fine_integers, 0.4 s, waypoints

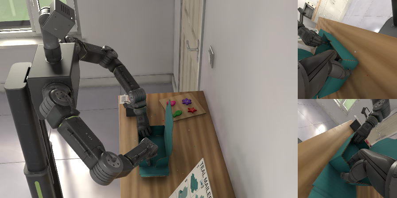R 420 -109 38, 10 -1 -99, 3 100 0, 9, tips 13 24 104, 13 56 105, 5 35 60, -8 34 53, -18 33 48. L 410 107 21, 27 17 -95, 9 97 20, 3, tips 14 -36 104, 17 -52 105, 3 -51 103, -10 -49 101, -23 -49 92. Base. Camera 363 -1424 1397, 4 80 -60, 100 -6 -2
41959,-10916,3845,505,30373,-66,862,1308,2421,10406,1287,5560,10545,523,3526,6037,-798,3420,5276,-1815,3327,4833,41025,10732,2050,1762,28576,2757,322,1414,-3607,10376,1714,-5250,10484,301,-5128,10322,-1033,-4884,10065,-2252,-4945,9175,0,0,0

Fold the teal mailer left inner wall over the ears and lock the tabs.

41865,-10868,4605,507,30368,-69,1010,1306,2127,10457,1272,5752,10557,524,3632,6149,-797,3418,5459,-1788,3306,4992,41038,10740,1997,1746,28542,2802,0,1503,-6771,8391,1671,-3168,9514,346,-4655,10140,-959,-4465,9875,-2262,-4895,9176,19,0,1
